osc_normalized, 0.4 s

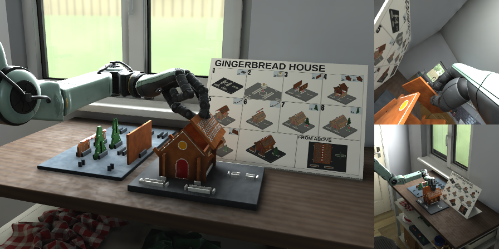R 590 -304 156, -33 -70 -63, 2 -67 74, 0, tips 20 45 148, 31 64 150, 8 66 150, -13 52 67. Base. Camera -195 -501 351, 93 27 -26, 28 -96 2

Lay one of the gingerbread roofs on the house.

[-0.004, 0.003, -0.008, 0.000, 0.000, 0.000, 1.00, 0.007, 0.000, 0.000, 0.000, 0.000, 0.000, 0.000, 0.000, 0.000, 0.000, 0.000, 0.000, 0.000, 0.000, 0.000]
